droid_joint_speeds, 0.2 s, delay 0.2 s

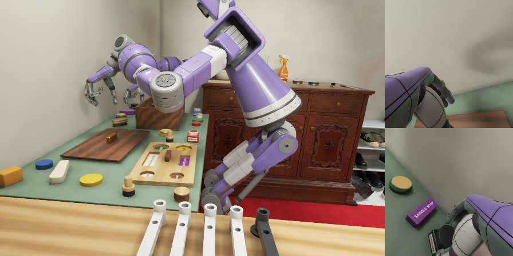R joints 88 61 -68 101 57 -52 26, 569 -255 806, -1 -2 -100, 95 30 -1, 51, tips 15 14 124, 24 80 125, 7 80 125, -10 40 66. L joints 76 44 -36 116 33 -102 61, 544 231 899, -1 -3 -100, -93 -36 2, 53, tips 15 5 124, 21 -62 126, 4 -63 125, -10 -41 66. Torso joints 359. Base. Camera 123 1139 1072, 8 -96 -27, -100 -9 4

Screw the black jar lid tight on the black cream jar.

[0.02, -0.31, 0.24, -0.83, 1.43, -0.66, -2.65, 0.47, 0.000, 0.000, 0.000, 0.000, 0.000, 0.000, 0.000, 0.000, 0.000, 0.000, 0.000, 0.000, 0.00, 0.00, 0.00, 0.00, 0.00, 0.00, 0.00, 0.45, 0.000, 0.000, 0.000, 0.000, 0.000, 0.000, 0.000, 0.000, 0.000, 0.000, 0.000, 0.000, 0.000, 0.000, 0.000, 0.00]
